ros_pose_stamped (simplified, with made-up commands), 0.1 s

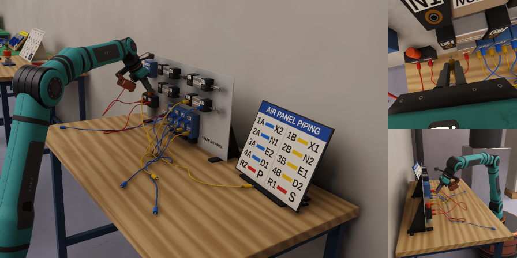R 683 611 208, 53 11 -84, 21 -98 0, 13. Base. Camera 193 -1059 617, 38 87 -32, 92 -38 5
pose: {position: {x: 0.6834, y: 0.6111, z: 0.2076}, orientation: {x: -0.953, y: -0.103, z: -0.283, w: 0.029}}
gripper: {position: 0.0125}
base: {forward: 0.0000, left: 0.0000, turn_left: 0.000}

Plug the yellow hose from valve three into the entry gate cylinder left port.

pose: {position: {x: 0.6854, y: 0.6114, z: 0.2049}, orientation: {x: -0.953, y: -0.102, z: -0.283, w: 0.030}}
gripper: {position: 0.0000}
